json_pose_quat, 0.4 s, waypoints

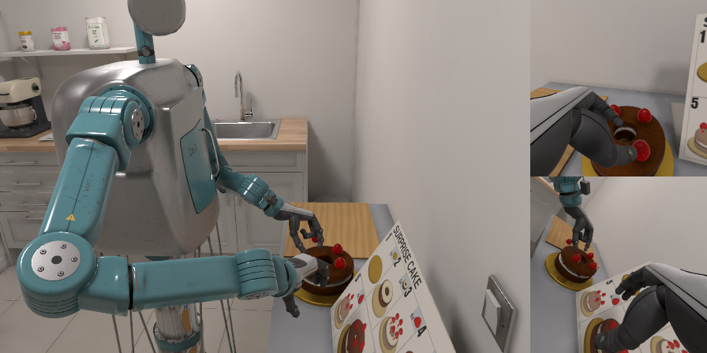R 383 -263 187, 20 28 -94, 55 77 34, 68, tips 15 5 124, 21 89 125, 4 89 125. L 396 29 125, 34 -46 -82, -81 -59 0, 23, tips 15 -21 124, 15 -74 126, 6 -44 72. Base. Camera 381 -948 716, -10 93 -37, 100 9 -4
{"right": {"position": [0.383, -0.263, 0.187], "rotation": [0.054, 0.301, 0.938, 0.164], "gripper": 0.068, "thumb": [0.015, 0.005, 0.124], "index": [0.021, 0.089, 0.125], "middle": [0.004, 0.089, 0.125]}, "left": {"position": [0.396, 0.029, 0.125], "rotation": [0.136, 0.851, -0.431, 0.268], "gripper": 0.023, "thumb": [0.015, -0.021, 0.124], "index": [0.015, -0.074, 0.126], "middle": [0.006, -0.044, 0.072]}, "base": [0.000, 0.000, 0.000]}

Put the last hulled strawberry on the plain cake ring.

{"right": {"position": [0.382, -0.262, 0.187], "gripper": 0.070, "middle": [0.004, 0.089, 0.126]}, "left": {"position": [0.391, 0.190, 0.096], "rotation": [0.122, 0.871, -0.390, 0.271], "thumb": [0.015, -0.020, 0.124], "index": [0.015, -0.073, 0.125], "middle": [0.006, -0.044, 0.074]}}
